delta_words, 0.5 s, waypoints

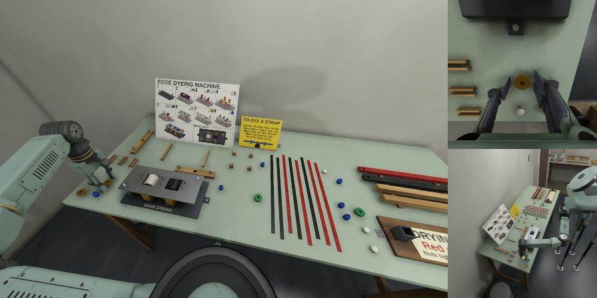R -470 530 361, 0 100 0, -20 0 -98, 46. Base. Camera 552, 0 70 72, 100 0 0

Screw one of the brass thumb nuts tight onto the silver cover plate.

R right 0 close 46 B500500500
